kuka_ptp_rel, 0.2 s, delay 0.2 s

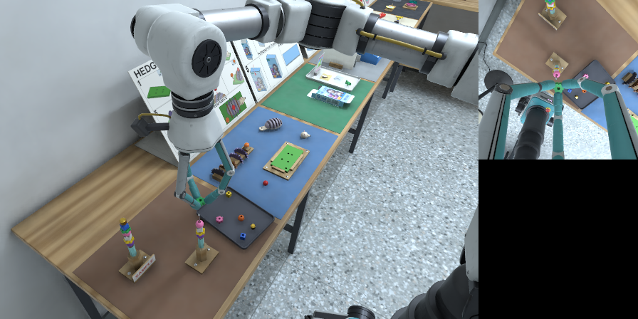R joints 99 11 -83 80 -88 98 -20, 523 99 199, 0 0 -100, 0 -100 0, 13, tips 0 -13 199, 12 6 199, -11 6 199. Torso joints 289. Camera 301 448 671, 29 -68 -67, -91 -42 4

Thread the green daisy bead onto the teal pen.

GRIP(0.0)
